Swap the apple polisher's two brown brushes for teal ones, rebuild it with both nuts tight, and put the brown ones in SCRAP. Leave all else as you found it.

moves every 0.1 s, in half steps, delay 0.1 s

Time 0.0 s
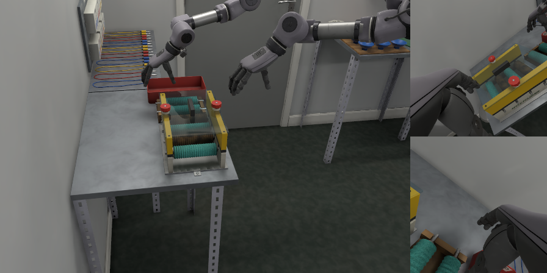C535 R455675595500600500402500482096t515488623i526605624m505606625r484606622l460602603e543602646 L537635513500600500598500518096t515512623i526395624m505394625r484394622l460398603e640572496

hold
Rm500498500
Rm500481499r501490501l500498501
Rm500456485r504458494l505476507
Rm500445462r505437467l511447495
Ri500499500m500460456r503450447l512440467
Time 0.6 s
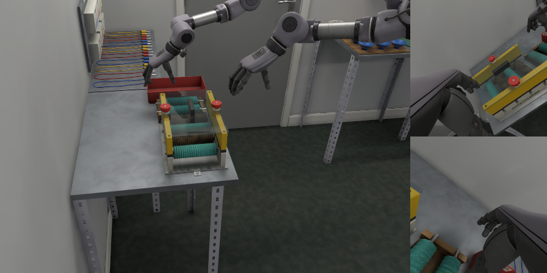C535 R455675595500600500402500482080t515488623i526605624m505561609r488561613l466574609e543602646 L537635513500600500598500518096t515512623i526395624m505394625r484394622l460398603e640572496

Rr501479458l507463454
Rr500496480l501490466
Ri500501500m500499494r500499493l499502485
Rm500500495r500500495l500501494
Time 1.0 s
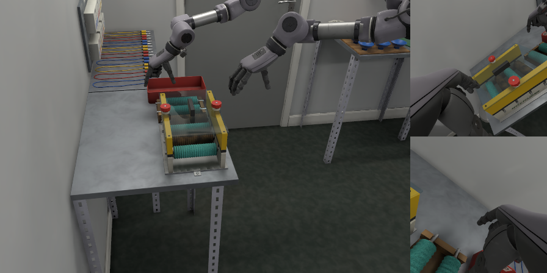C535 R455675595500600500402500482071t515488623i526605624m505543578r489539570l473538563e543602646 L537635513500600500598500518096t515512623i526395624m505394625r484394622l460398603e640572496

R498500501
R493500506499502504500
R486498516499508511500
R480496526498512517500
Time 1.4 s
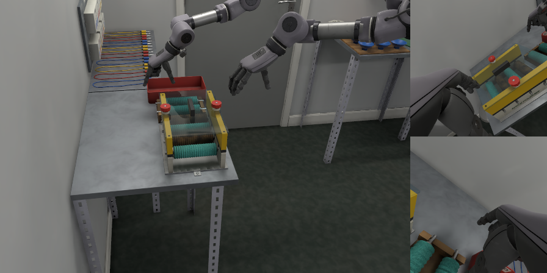C535 R453675596497600500401497484071t515488623i526605625m505543574r489540567l473538560e544603646 L537635513500600500598500518096t515512623i526395624m505394625r484394622l460398603e640572496

R470492537498516523500
R462488545496518530500
R458482552493518537500
R460472558491518544500
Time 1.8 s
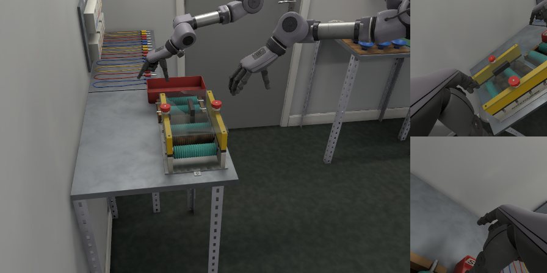C535 R445672605476597498403476497071t515488623i526605625m505543574r489540567l473538560e548607649 L537635513500600500598500518096t515512623i526395624m505394625r484394622l460398603e640572496

R463462564488516549500
R469452564485510554500
R479440561484502556500
R494432555483492554500
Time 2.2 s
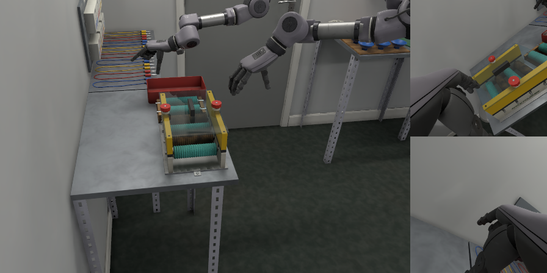C535 R437662617443582492418444508071t515488623i526605625m505543574r489540567l473538560e556613655 L537635513500600500598500518096t515512623i526395624m505394625r484394622l460398603e640571496

R510428547483482552500
R529428538486472547500
R548436527487464538500e565524536
R566446522491456527500e569522535
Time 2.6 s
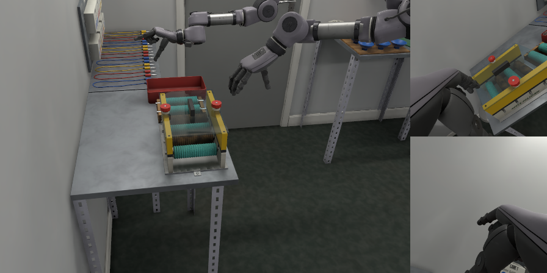C535 R441647625423558472439421502071t515488623i526605625m505543574r489540567l473538560e568619663 L537635513500600500598500518096t515512623i526395624m505394625r484394622l460398603e640571495

R583460515497450513500e570518537
R578476514506450500500
R569492519515452488500
R557508526523460477500
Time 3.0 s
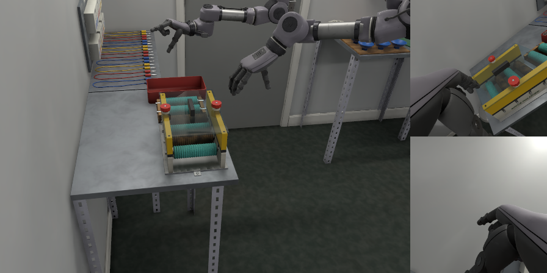C535 R458642627437558449444420479071t515488623i526605625m505543574r489540567l473538560e580622671 L538635513500600500598500518096t515512623i526395624m505394625r484394622l460398603e640572496

R556520541529468468500
R557528557531478459500
R554530573533492454500
R549526584535504453500
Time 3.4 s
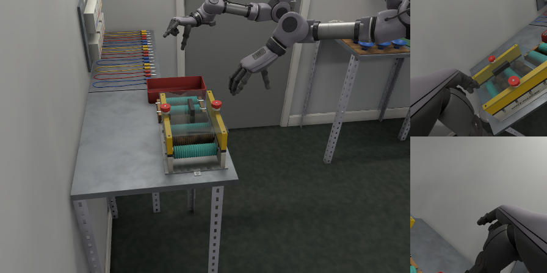C535 R470647638464582455431444455071t515488623i526605625m505543574r489540567l473538560e584622678 L537635513500600500598500518096t515512623i526395624m505394625r484394622l460398603e640572496

R547520591534514456500
R542512595533522460500
R537504594530528465500
R534496590527532470500
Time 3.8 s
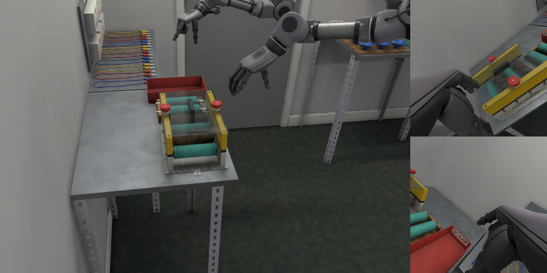C535 R480651658485597479413477457071t515488623i526605625m505543574r489540567l473538560e587622684 L537635513500600500598500518096t515512623i526395624m505394625r484394622l460398603e640572496

R532492581524532475500
R529490571522532480500
R521488556517528485500
R519488547514522490500
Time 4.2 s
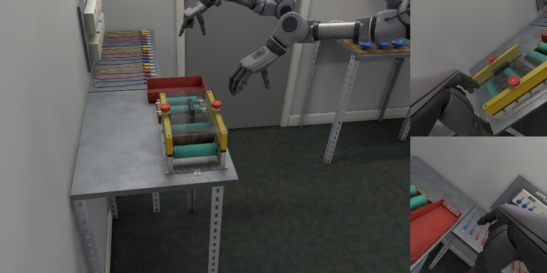C535 R487649674497600495403496475071t515488623i526605625m505543574r489540567l473538560e589622688 L537635513500600500598500518096t515512623i526395624m505394625r484394622l460398603e640572496

R513490532511516493500
R507494519505510497500
hold
hold
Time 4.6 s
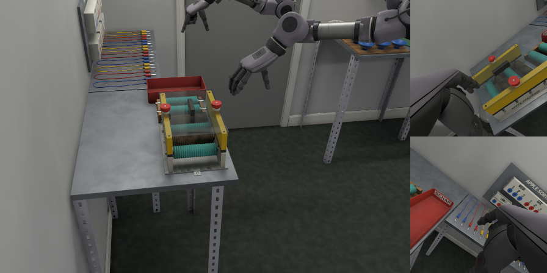C535 R489647679500600500401500483071t515488623i526605625m505543574r489540567l473538560e590621689 L537635513500600500598500518096t515512623i526395624m505394625r484394622l460398603e640572496

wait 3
B501502501
B503507503
B507516507
B511525511
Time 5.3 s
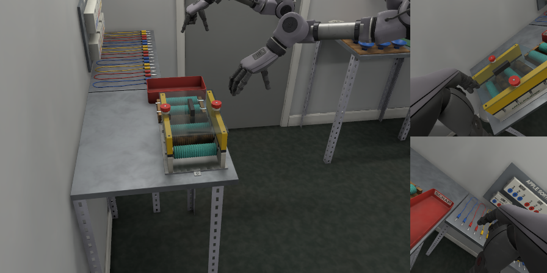C535 R488647677500600500402500482071t515488623i526605625m505543574r489540567l473538560e588621686 L538635511500600500598500518096t515512623i526395624m505394625r484394622l460398603e640572493

B514534515
B517542518
B521549521
B523553523
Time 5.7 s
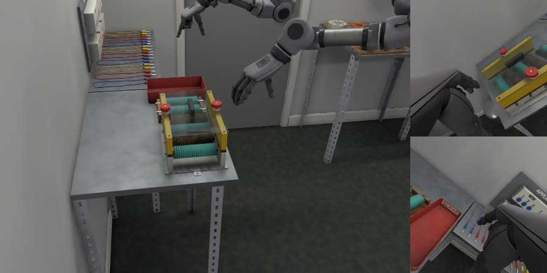C535 R482647655500600500402500478071t515488623i526605625m505543574r489540567l473538560e582621668 L540635492500600500597500522096t515512623i526395624m505394625r484394622l460398603e643572478

B525559525
B526563527
B527566529
B528568530
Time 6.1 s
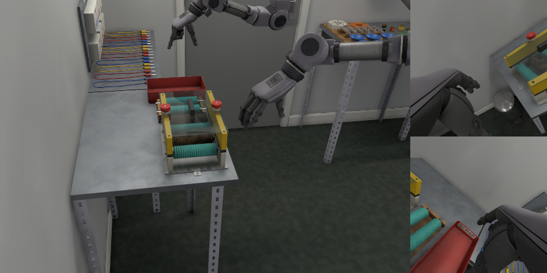C535 R475647620500600500404500471071t515488623i526605625m505543574r489540567l473538560e573621639 L544635462500600500596500529096t515512623i526395624m505394625r484394622l460398603e648572454

B528569530
B528568530
B527566529
B526563527
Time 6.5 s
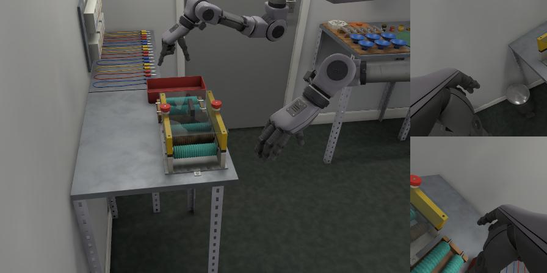C535 R470647579500600500407500463071t515488623i526605625m505543574r489540567l473538560e566621606 L552635427500600500593500538096t515512623i526395624m505394625r484394622l460398603e657572428

B523557524
R501500504 B522553523
B520547521
B517539518
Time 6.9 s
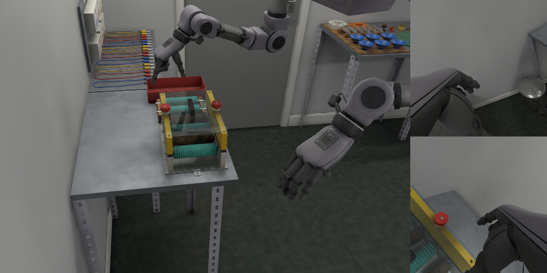C535 R468647544500600500410500456071t515488623i526605625m505543574r489540567l473538560e562621579 L561635399500600500590500544096t515512623i526395624m505394625r484394622l460398603e665572408

B513532514
B510523510
B506515506
hold
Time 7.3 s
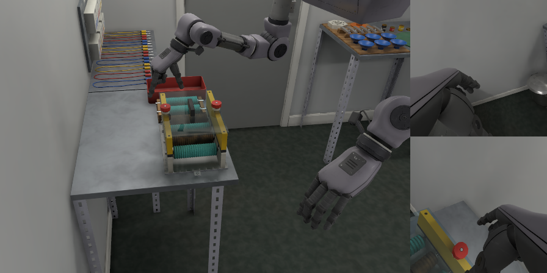C535 R468648526500600500412500453071t515488623i526605625m505543574r489540567l473538560e561621567 L567635384500600500588500547096t515512623i526395624m505394625r484394622l460398603e669572399

hold
hold
hold
hold
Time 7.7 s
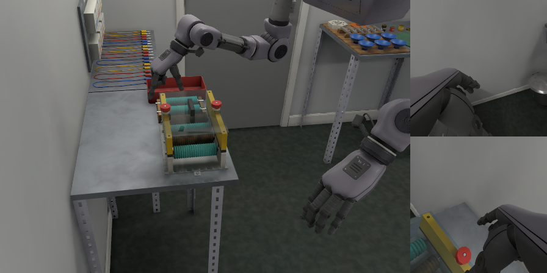C535 R468647525500600500412500453071t515488623i526605625m505543574r489540567l473538560e561621567 L567635384500600500588500548096t515512623i526395624m505394625r484394622l460398603e670572399

hold
R500502500500494500500t500502501i500498501
R500504500500488500500t500505501i499495501
R499506502500480500500t500508501i499492501
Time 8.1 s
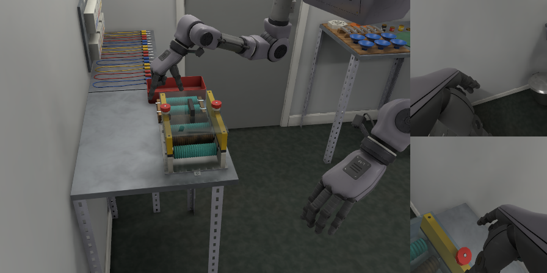C535 R469648525500600500414500449068t515489623i526602625m505543574r489540567l473538560e561621568 L567635384500600500588500548096t515512623i526395624m505394625r484394622l460398603e670572399

R496508501500474500500t500510501i499491500
R496510501500468500500t500511501i499490500
R496512501500464500500i499490500
R499512502500462500500t500504499i499490500
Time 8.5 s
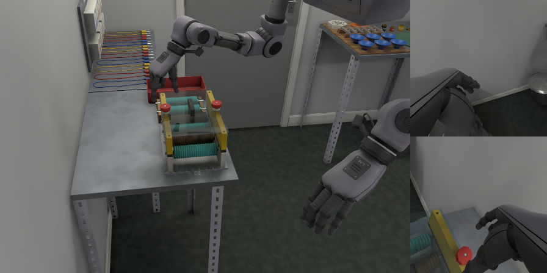C535 R468650525500600500427500432048t515503626i524590626m505543574r489540567l473538560e556619576 L567635384500600500588500548096t515512623i526395624m505394625r484394622l460398603e670572399

R498512501500464500500t500502498i499490500
R498512501500464500500t500505499i500496500
R496512501500462500500t500508500i500495500
R497512503499462498500t500501500i500499500
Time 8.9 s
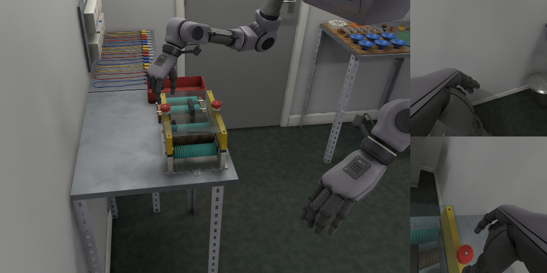C535 R468653526500600501447500415039t515508624i524581626m505543574r489540567l473538560e550617582 L567635384500600500588500548096t515512623i526395624m505394625r484394622l460398603e670572399

R496514501498464499500t500509500i499488499m500500499r500500498l500500499
R496526501498468501500t500499500i500499500m500500501r500500499
R498536501500474500500t500502500i500501500m500500501
R500540500500484500500t500502500r500500501
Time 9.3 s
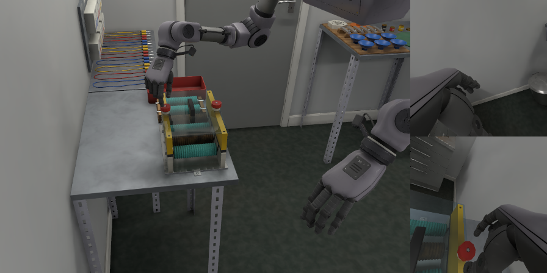C535 R467658526500600500468500405034t515511625i523577626m505543575r489540565l473538559e545615584 L567635384500600500588500548096t515512623i526395624m505394625r484394622l460398603e670572399

R500534500t500504500i500501500
R501520502
R500508500500500500500
hold
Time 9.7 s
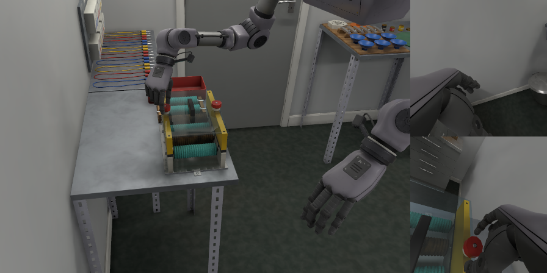C535 R467662526500600500471500404031t515514625i523578626m505543575r489540566l473538559e545616582 L567635384500600500588500548096t515512623i526395624m505394625r484394622l460398603e670572399

hold
Rt500501500i500498500
Rt500505500i500495500
hold
Rt500505500i500495500
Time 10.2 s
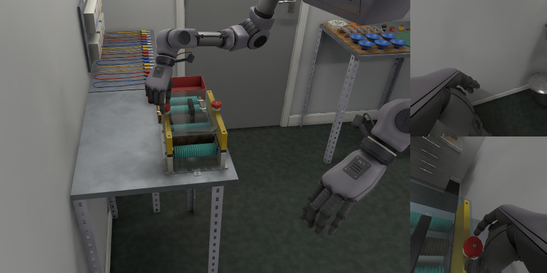C535 R467662526500600500471500404026t515518625i523574626m505543575r489540566l473538559e545616582 L567635384500600500588500548096t515512623i526395624m505394625r484394622l460398603e670572399

Rt500505500i500495500
Ri500495500
Rt500505500i500495500
Rt500501500i500495500
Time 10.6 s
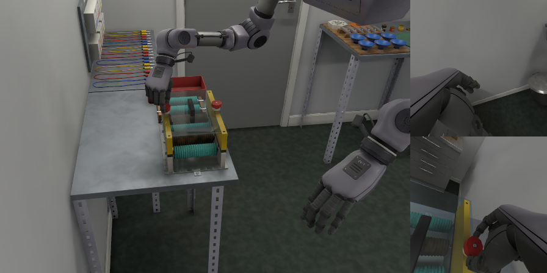C535 R467662526500600500471500404019t515522625i522568626m505543575r489540566l473538559e545616582 L567635384500600500588500548096t515512623i526395624m505394625r484394622l460398603e670572399

Rt500501500i500499500
Rt501514496i499488496m500500498r500500499l500500499
Rt502528491i498476490m500500497r500500497l500500498
Rt503536486i497467485m500500497l500500497
Rm500500497r500500497
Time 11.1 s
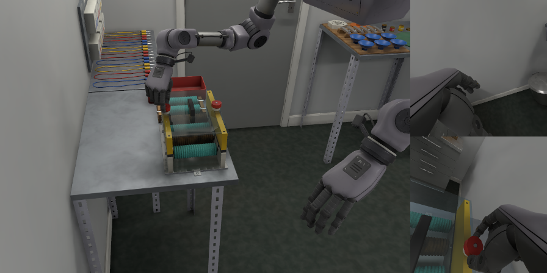C535 R467662526500600500471500404015t514525624i522566625m505544572r489540564l473538557e545616582 L567635384500600500588500548096t515512623i526395624m505394625r484394622l460398603e670572399

Rt505534487i497468485m500500497r500500497l500500498
Rt507534487m500500497r500500497l500500498
Rm500500497r500500497l500500498
hold
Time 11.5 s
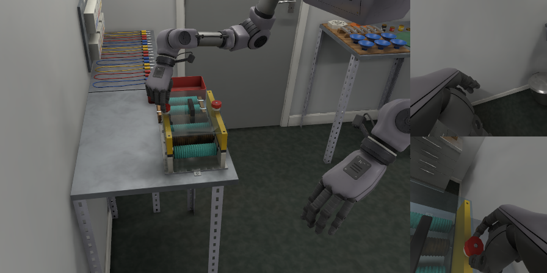C535 R467662526500600500471500404014t512525624i522566625m505544568r489540560l473538554e545616582 L567635384500600500588500548096t515512623i526395624m505394625r484394622l460398603e670572399

Rt508534487m500500497r500501497l500501498
R498498499500496500500
R498498499500474500500m500500497r500501498l500501498
R498498499500450500500
R498498499500436500500m500501498r500501499l500501499
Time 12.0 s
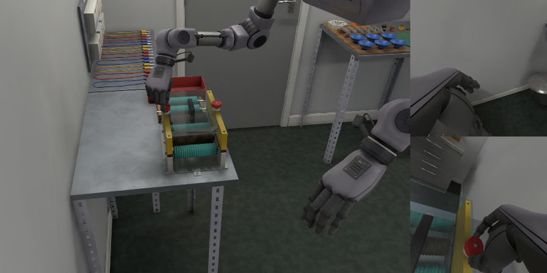C535 R467662526500600500482500402014t513525624i522566625m505544565r488541557l473539552e541615582 L567635384500600500588500548096t515512623i526395624m505394625r484394622l460398603e670572399

R499498498500434500500
R499498498500434500500
R499498498500436500500
R499498498500458500500
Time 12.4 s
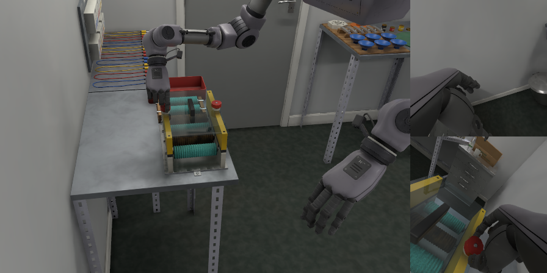C535 R467662526500600500527500404015t514525624i522566625m505545563r488542556l472539551e531614575 L567635384500600500588500548096t515512623i526395624m505394625r484394622l460398603e670572399

hold
hold
hold
Rt508534486i497467484r500501499l500501499
Rt506527491i498474489
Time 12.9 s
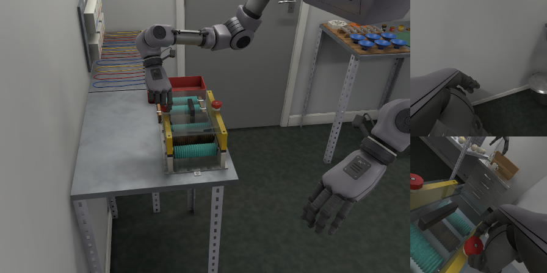C535 R467662525500600500539500408016t514525624i522566625m505545563r488543556l472540551e530613573 L567635384500600500588500548096t515512623i526395624m505394625r484394622l460398603e670572399

Rt502509498i499491498r500500501l500499500
Rt499500500i500501500r500499501l500499501
Rt500499500
hold
Rt500499500i500500499
Rt500498500i500502500
Rt501493499i501507500m500499503r500499503l500499502
Rt501492500i501510501m500500506r500499505l500499504
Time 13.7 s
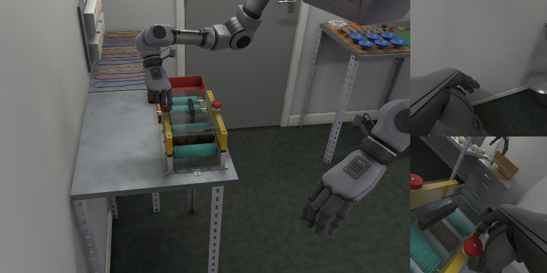C535 R467662525500600500539500408020t513521624i523570625m505545563r488542557l472539552e530613573 L567635384500600500588500548096t515512623i526395624m505394625r484394622l460398603e670572399

Ri501508500m500500506r500498506l500498505
Ri500503500m500500506r500499506l500499505
Rm500499505
R499500496t501500500l500500502
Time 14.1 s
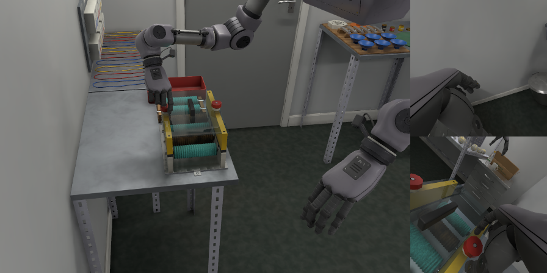C535 R467662525500600500539500408032t514514624i523578626m505544571r489540564l473537558e530613573 L567635384500600500588500548096t515512623i526395624m505394625r484394622l460398603e670572399

R496500476500502500500m500500502r500500501
R494502454500506500500r500500501l500500501
R500500444500508500500
R513500449500508500500t500503500
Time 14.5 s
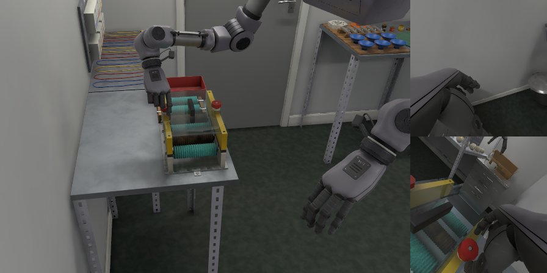C535 R466662519500600500537500407034t514511624i523578626m505544574r489540566l473537559e530615566 L567635384500600500588500548096t515512623i526395624m505394625r484394622l460398603e670572399

R530500465500508500500t501506500
R545502482499508498500t503508500
R546502509501508498500t506508500
R539504531502508499500t507503500
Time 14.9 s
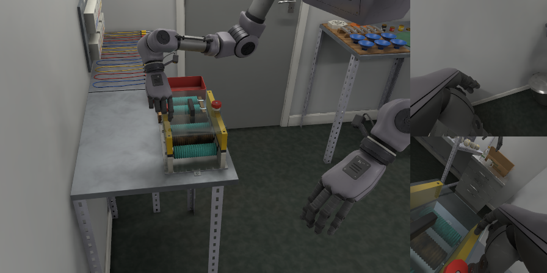C535 R472662513500600500532500405028t511518624i523578626m505544574r489540566l473537559e536617564 L567635383500600500588500548096t515512623i526395624m505394625r484394622l460398603e670572399

R516502545500508500500t506498501
R492502550500510500500t504494501
R469502539500510500500t501492501
R454502522500508500500t497489501
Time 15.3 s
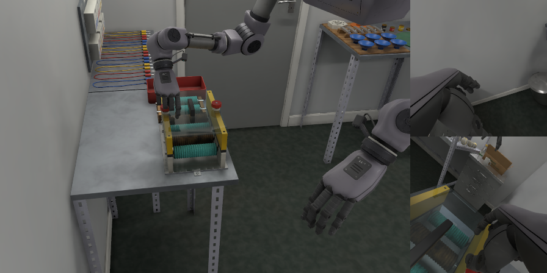C535 R474662521500600500526500404022t521524624i523578626m505544574r489540566l473537559e538616574 L567635384500600500588500548096t515512623i526395624m505394625r484394622l460398603e670572399

R451500496500506500500t494489501
R455498472500506500500t494492500
R476498457498508501500t493499500
R500498452498508501500t493505499
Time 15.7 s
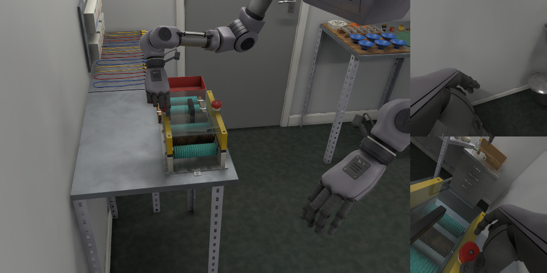C535 R465662519501600501521500402041t519505625i523578626m505544574r489540566l473537559e532615569 L567635384500600500588500548096t515512623i526395624m505394625r484394622l460398603e670572399

R523500463500508500500t495510500
R538500473500508500500t499513500
R548502500500508500500t505514500
R544504526500508500500t509509500
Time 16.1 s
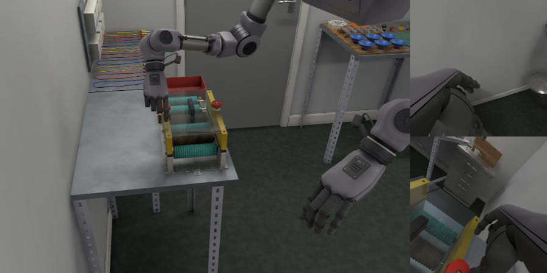C535 R469661512500600500516500401031t506514623i523578626m505544574r489540566l473537559e538618566 L567635383500600500588500548096t515512623i526395624m505394625r484394622l460398603e670572399

R524504543502510499500t509502501
R501502549502510499500t507496501
R474502544500510500500t504491502
R458502530500508500500t499486502
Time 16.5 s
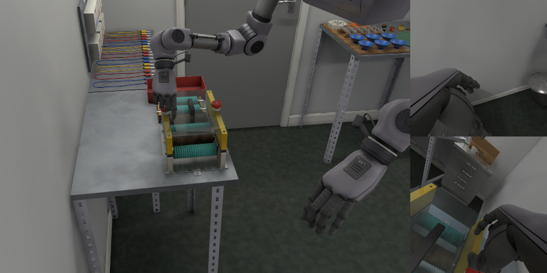C535 R473661519500600500510500401018t520528623i523578626m505544574r489540566l473537559e541617575 L567635383500600500588500548096t515512623i526395624m505394625r484394622l460398603e670572399

R450500505500508500500t494484502
R450498482501506502500t488486501
R465498462499506502500t488497500
R492498453498506501500t492504499
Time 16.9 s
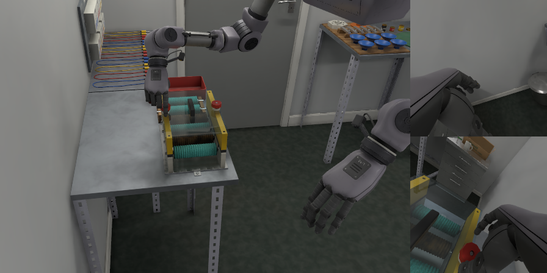C535 R464662520500600501504501400041t517505625i523578626m505544574r489540566l473537559e535616571 L567635384500600500588500548096t515512623i526395624m505394625r484394622l460398603e670572399

R518500458500508500500t496508500
R536500472500508500500t501511500
R547502496500508500500t505511500
R547504521499510498500t509508500
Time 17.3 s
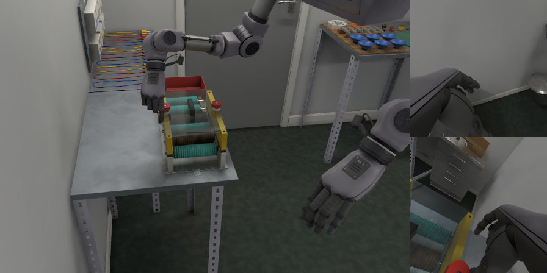C535 R467661512500600500500500400032t506514624i523578626m505544574r489540566l473537559e540618566 L567635383500600500588500548096t515512623i526395624m505394625r484394622l460398603e670572399

R530506542501510498500t509501501
R507504550502508499500t507495501
R481504546500508500500t504490502
R462502535500508500500t499486502
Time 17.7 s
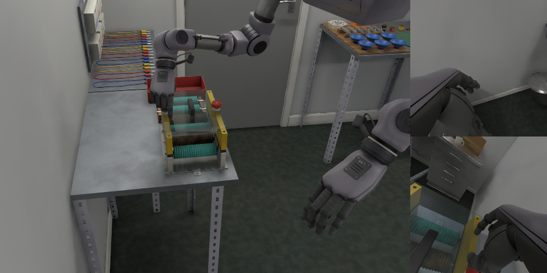C535 R472661519500600500494500400019t521526623i523578626m505544574r489540566l473537559e544617576 L567635383500600500588500548096t515512623i526395624m505394625r484394622l460398603e670572399

R449500511500508500500t495485502
R447498489501508502500t493489501
R464498466499508502500t493498500
R486498454499506502500t492505499
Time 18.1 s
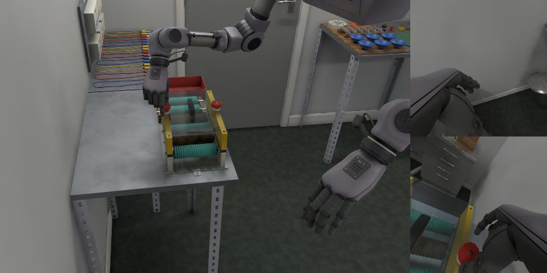C535 R463661521501600501487501401042t519504625i523578626m505544574r489540566l473537559e538616573 L567635384500600500588500548096t515512623i526395624m505394625r484394622l460398603e670572399

R511500456500506500500t494511499
R532500463500508500500t499515500
R546500488500510500500t504514500
R549504514499510498500t508509501
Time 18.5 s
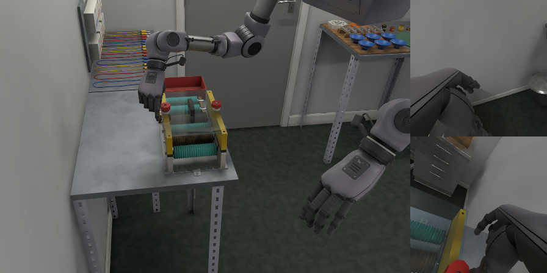C535 R465661513499600500483500401031t506515623i523578626m505544574r489540566l473537559e543619567 L566635383500600500588500548096t515512623i526395624m505394625r484394622l460398603e670572399

R535506538501510498500t508502501
R513504548502508499500t507496501
R488504549500508500500t504490501
R467502540500508500500t500486502
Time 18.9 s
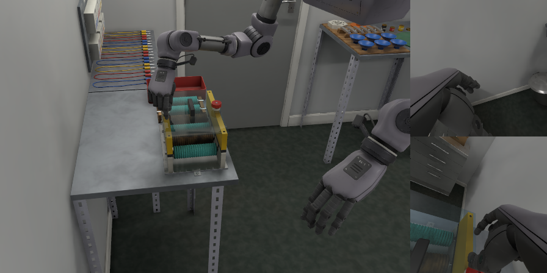C535 R471661518500600500477500403018t520528623i523578626m505544574r489540566l473537559e547618575 L567635383500600500588500548096t515512623i526395624m505394625r484394622l460398603e670572399

R452502521500508500500t495484502
R443500503501506502500t492485501
R446498500501504502500t490496500
R469498506t492504500
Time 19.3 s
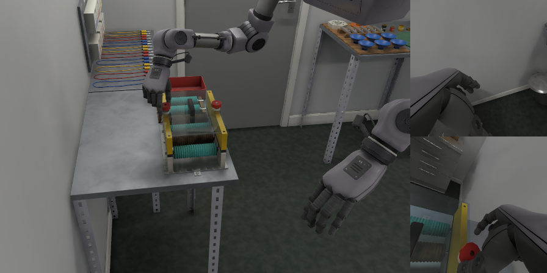C535 R462661522501600500471500404041t520505624i523578626m505544574r489540566l473537559e540617575 L567635384500600500588500547096t515512623i526395624m505394625r484394622l460398603e670572399

R514498521t493507500
R551498528t498506500
R546500519t501505500
R520500507
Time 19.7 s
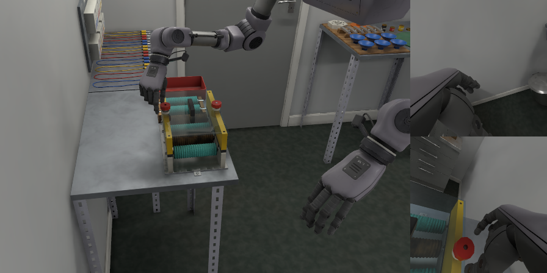C535 R466661526501600500471501404033t513512624i523578626m505544574r489540566l473537559e545616582 L567635384500600500588500548096t515512623i526395624m505394625r484394622l460398603e670572399

hold
hold
hold
hold
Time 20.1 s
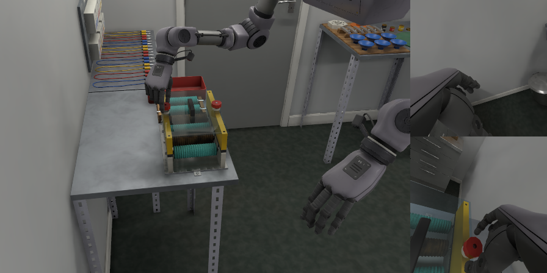C535 R467661526501600500471500404031t515514624i523578626m505544574r489540566l473537559e545616582 L567635384500600500588500548096t515512623i526395624m505394625r484394622l460398603e670572399

hold
R499500502
hold
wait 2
R483502482
